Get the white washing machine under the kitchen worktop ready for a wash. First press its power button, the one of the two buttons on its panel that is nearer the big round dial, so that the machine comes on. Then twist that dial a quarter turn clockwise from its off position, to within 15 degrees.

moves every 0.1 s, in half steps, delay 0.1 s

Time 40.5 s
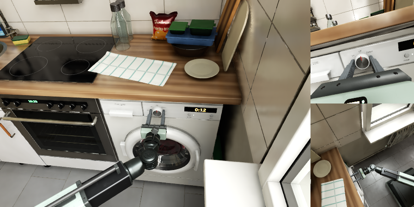C542 R489680434513500599599500487051e460680353

R502500500508500560500
R500500500512500584500
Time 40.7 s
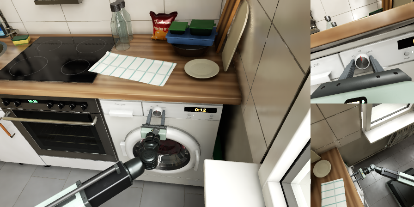C542 R489680434513500599598516487051e460680353

R500500500513500596500
R500500500513498600500
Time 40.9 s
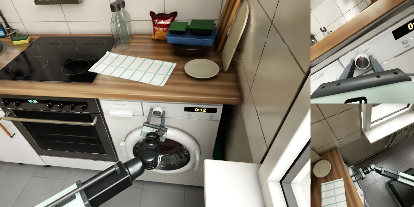C542 R489680434513499599587548489051e460680353

R500500500514498602500
R498498500513498598500
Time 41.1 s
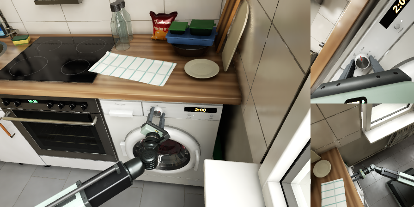C542 R489680434513500599564577492051e460680353

R498498500514500591500
R498498500511500573500
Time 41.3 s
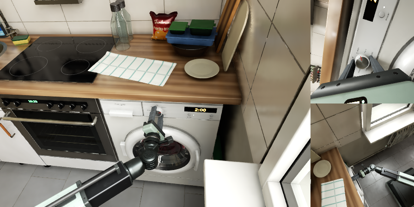C542 R489680434513500599532594496051e460680353

R498498500508498552500
R498496500505498528500
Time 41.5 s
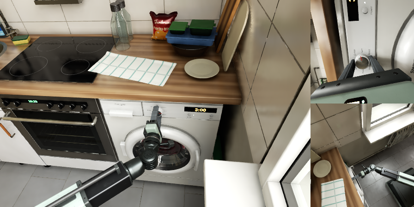C542 R489680434513500599508600499051e460680353

R498496500502500510500
hold
